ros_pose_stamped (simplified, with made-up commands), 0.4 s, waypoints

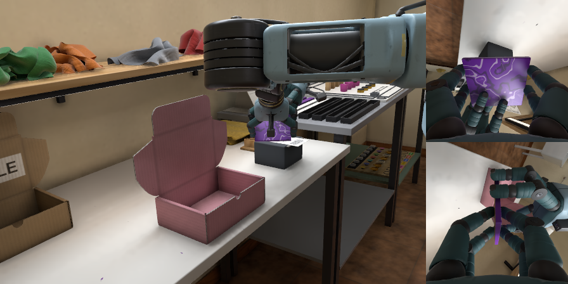R 498 -72 185, 12 79 -60, -33 60 73, 1, tips 19 -9 131, 19 9 131, -19 8 131, -19 -10 131. L 490 -40 162, 33 -63 -71, 89 46 0, 89, tips 18 52 131, 19 -53 132, -19 -53 132, -19 53 131. Base. Camera 10 807 428, 60 -74 -30, -79 -62 -5
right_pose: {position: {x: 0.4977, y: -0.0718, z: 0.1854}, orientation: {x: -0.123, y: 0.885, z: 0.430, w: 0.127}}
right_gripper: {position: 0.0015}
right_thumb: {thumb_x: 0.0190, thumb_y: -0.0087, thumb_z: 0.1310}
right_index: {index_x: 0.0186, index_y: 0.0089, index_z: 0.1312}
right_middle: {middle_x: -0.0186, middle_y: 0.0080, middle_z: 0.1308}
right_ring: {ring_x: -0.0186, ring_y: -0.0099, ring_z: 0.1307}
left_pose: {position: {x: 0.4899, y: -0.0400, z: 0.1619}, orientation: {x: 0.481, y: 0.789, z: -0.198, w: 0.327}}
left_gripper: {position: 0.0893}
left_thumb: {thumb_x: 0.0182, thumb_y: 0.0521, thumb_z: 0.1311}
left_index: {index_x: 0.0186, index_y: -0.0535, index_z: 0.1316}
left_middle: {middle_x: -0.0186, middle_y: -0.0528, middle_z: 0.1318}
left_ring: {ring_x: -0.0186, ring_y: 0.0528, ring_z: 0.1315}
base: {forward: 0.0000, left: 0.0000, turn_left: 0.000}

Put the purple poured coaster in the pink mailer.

right_pose: {position: {x: 0.4947, y: -0.0924, z: 0.2015}, orientation: {x: -0.122, y: 0.886, z: 0.430, w: 0.127}}
right_gripper: {position: 0.0195}
right_thumb: {thumb_x: 0.0190, thumb_y: -0.0209, thumb_z: 0.1314}
right_index: {index_x: 0.0186, index_y: 0.0208, index_z: 0.1316}
right_middle: {middle_x: -0.0186, middle_y: 0.0200, middle_z: 0.1313}
right_ring: {ring_x: -0.0186, ring_y: -0.0210, ring_z: 0.1312}
left_pose: {position: {x: 0.4897, y: -0.0403, z: 0.1617}, orientation: {x: 0.481, y: 0.789, z: -0.197, w: 0.327}}
left_gripper: {position: 0.0746}
left_thumb: {thumb_x: 0.0182, thumb_y: 0.0371, thumb_z: 0.1320}
left_index: {index_x: 0.0186, index_y: -0.0317, index_z: 0.1323}
left_middle: {middle_x: -0.0186, middle_y: -0.0322, middle_z: 0.1325}
left_ring: {ring_x: -0.0186, ring_y: 0.0308, ring_z: 0.1321}
